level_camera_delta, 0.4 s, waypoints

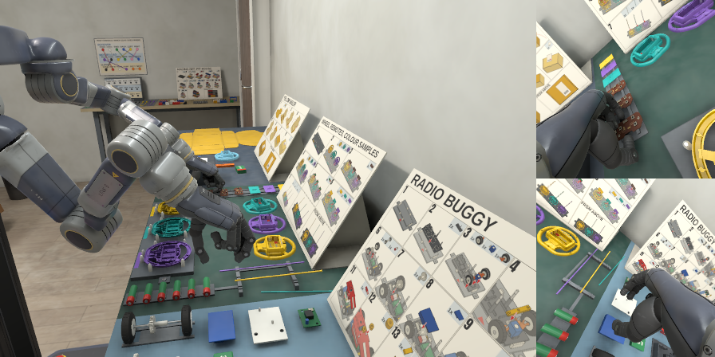R -88 349 567, 0 100 0, 99 0 16, 44, tips 15 17 124, 23 76 126, 6 76 125, -10 40 66, -22 39 60. L -208 468 1143, 4 100 0, -99 4 -16, 18, tips 17 -24 106, 17 -70 108, 6 -44 74, -10 -40 66, -21 -39 60. Base. Camera 473, -1 34 94, 100 2 0

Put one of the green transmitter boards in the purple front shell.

R500500500t500500500i500500500m500500500r500500499l500500500 L500504500500500500499t500498500i500502500m500500500r500500500l500501500 B500500500
